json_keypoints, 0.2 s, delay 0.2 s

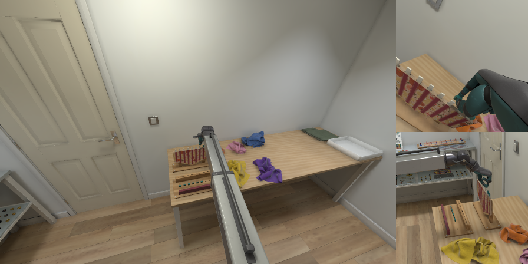R 907 -79 1047, 7 0 -100, 100 0 7, 0, tips 15 43 122, 17 60 122, 7 34 71, -8 29 64, -17 31 57. Base. Camera 42 150 1694, 83 -20 -51, -23 -97 0
{"arm": {"points": [898.3, -78.2, 1166.7, 897.3, -78.6, 1046.3, 917.2, -78.5, 1047.8], "thumb": [15.2, 43.1, 121.7], "index": [16.6, 59.7, 121.9], "middle": [6.9, 33.6, 71.5], "ring": [-7.6, 29.0, 64.0], "little": [-17.1, 31.1, 56.6]}, "base": [0.0, 0.0, 0.000]}

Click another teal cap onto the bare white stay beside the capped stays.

{"arm": {"points": [896.9, -77.3, 1157.5, 895.7, -77.8, 1037.1, 916.2, -78.1, 1038.6], "thumb": [16.7, 57.1, 115.5], "index": [18.1, 48.7, 118.8], "middle": [6.9, 33.4, 70.6], "ring": [-7.8, 29.3, 62.9], "little": [-16.6, 31.2, 57.3]}, "base": [0.0, 0.1, 0.000]}
